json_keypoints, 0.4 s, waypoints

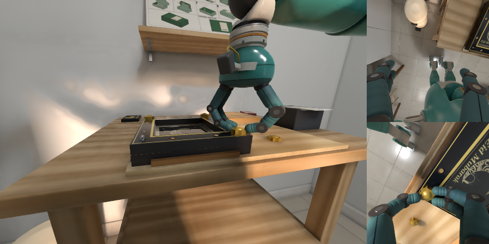R 357 -225 850, 0 0 -100, 90 44 0, 19, tips 0 -21 130, 12 16 131, -12 14 131. L 359 192 1069, 0 0 -100, 0 -100 0, 126, tips 0 75 145, 12 -74 147, -12 -74 147. Base. Camera 178 -35 924, 91 -36 -22, -37 -93 0
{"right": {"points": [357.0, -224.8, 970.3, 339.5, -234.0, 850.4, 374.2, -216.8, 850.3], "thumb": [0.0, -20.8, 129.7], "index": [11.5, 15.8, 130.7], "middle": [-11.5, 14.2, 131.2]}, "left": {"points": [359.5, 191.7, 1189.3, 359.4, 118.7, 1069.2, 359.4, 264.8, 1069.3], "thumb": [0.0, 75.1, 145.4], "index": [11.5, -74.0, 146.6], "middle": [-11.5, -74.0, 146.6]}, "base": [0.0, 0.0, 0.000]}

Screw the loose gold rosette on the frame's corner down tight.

{"right": {"points": [356.5, -224.6, 970.3, 343.8, -224.7, 850.4, 368.0, -225.2, 850.3], "thumb": [0.0, -1.9, 117.7], "index": [11.5, -1.1, 120.7], "middle": [-11.5, -1.8, 121.3]}, "left": {"points": [359.4, 192.0, 1189.7, 359.4, 118.9, 1069.7, 359.4, 265.0, 1069.7]}, "base": [0.1, 0.0, 0.000]}
